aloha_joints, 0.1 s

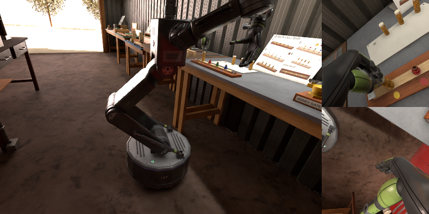R joints 135 53 -124 109 -60 115 -127, 287 -307 1011, -87 -17 -47, 50 -30 -81, 96, tips 15 -12 123, 21 106 124, 4 106 125, -13 107 122, -28 104 102. L joints 112 80 -99 136 -115 80 -109, 404 301 943, 6 -2 -100, -97 -22 -5, 0, tips 15 -39 125, 24 -51 125, 6 -49 125, -10 -40 66, -21 -39 59. Torso joints 312. Base. Camera -233 -1052 1132, 19 87 -45, 98 -19 5
[1.963, 1.392, -1.730, 2.372, -2.003, 1.404, -1.901, 0.00, 0.015, -0.039, 0.125, 0.024, -0.051, 0.125, 0.006, -0.049, 0.125, -0.010, -0.040, 0.066, -0.021, -0.039, 0.059, 2.361, 0.917, -2.171, 1.910, -1.041, 2.010, -2.214, 1.00, 0.015, -0.012, 0.123, 0.021, 0.106, 0.124, 0.004, 0.106, 0.125, -0.013, 0.107, 0.122, -0.028, 0.104, 0.102, 0.312, 0.000, 0.000, 0.000]

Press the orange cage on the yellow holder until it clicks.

[1.930, 1.398, -1.751, 2.378, -2.041, 1.377, -1.887, 0.00, 0.016, -0.046, 0.122, 0.023, -0.049, 0.124, 0.006, -0.046, 0.124, -0.010, -0.040, 0.064, -0.021, -0.039, 0.057, 2.359, 0.914, -2.170, 1.907, -1.040, 2.010, -2.214, 1.00, 0.015, -0.012, 0.123, 0.021, 0.106, 0.124, 0.004, 0.106, 0.125, -0.013, 0.107, 0.122, -0.028, 0.104, 0.102, 0.312, 0.000, 0.000, 0.000]
